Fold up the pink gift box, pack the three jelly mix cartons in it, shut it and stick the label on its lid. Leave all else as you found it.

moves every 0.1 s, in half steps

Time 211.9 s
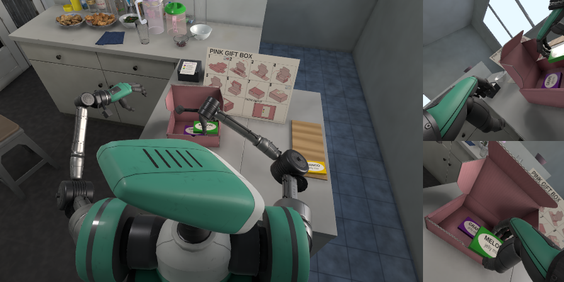C550 R496691432500600500503500600052t516512624i521579625m504580625r487580622l473575609e566671367 L428678455539584538440554441065t515493624i521413625m504413625r487412622l473412610e393689351

R440520563
R455524574502502500500
R478516552
hold
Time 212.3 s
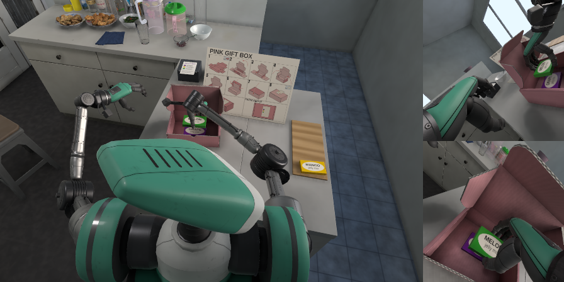C550 R486695444501600499506501600052t516512624i521579625m504580625r487580622l473575609e551668370 L428678455539584538440554441065t515493624i521413625m504413625r487412622l473412610e393689351

Rt499523497i499487498m500493499r501496499
hold
hold
hold
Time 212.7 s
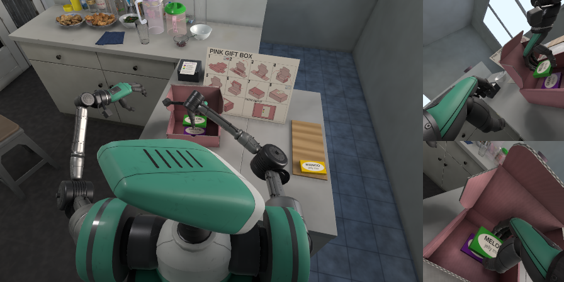C550 R486695445500600500506500600052t515511624i521579625m504579625r488579621l473575609e552669370 L428678455539584538440554441065t515493624i521413625m504413625r487412622l473412610e393689351

R500526502
R502552504
R502558504
R502548504
